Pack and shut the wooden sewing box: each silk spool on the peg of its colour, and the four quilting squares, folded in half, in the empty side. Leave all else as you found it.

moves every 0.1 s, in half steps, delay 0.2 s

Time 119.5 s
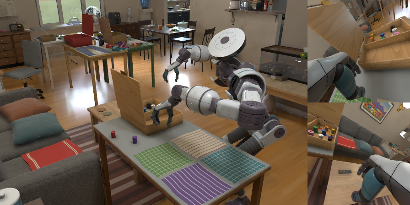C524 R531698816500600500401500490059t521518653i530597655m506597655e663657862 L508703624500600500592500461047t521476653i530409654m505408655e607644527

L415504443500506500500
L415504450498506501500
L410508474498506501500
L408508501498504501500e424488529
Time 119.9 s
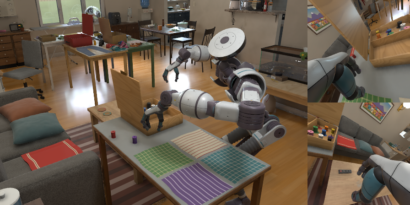C524 R531698816500600500400500490059t521518653i530597655m506597655e663657862 L492704611500600501590500456048t521476653i530408655m505408655e604644528

L412510536e411482539
L421512556e412480543
L440526559
L456536547i500501500
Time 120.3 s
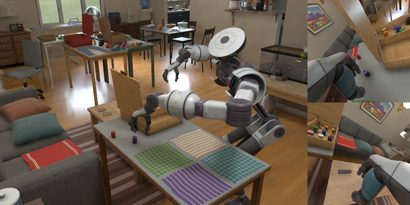C524 R531698816500600500400500490059t521518653i530597655m506597655e663657862 L472706611501600500588499453048t521476653i530408655m505408655e585641535

L477552528501500502500
L492558510t500499500m500501500
L500554500e494518501
L502544499i500501500e495508503
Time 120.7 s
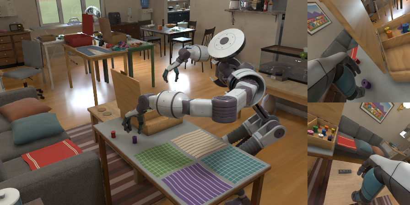C524 R531698816500600500400500490059t521518653i530597655m506597655e663658862 L464713619501600500588499453047t521476653i530408655m505408655e577642539

Re500496500 L501534502e497508502
L501530502
L502526499
L499510498
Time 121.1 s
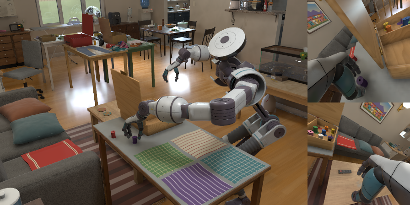C524 R531698816500600500400500490059t521518653i530597655m506597655e663656862 L464722619500600500588500453046t521475653i530409654m505409655e576645540

hold
hold
hold
hold
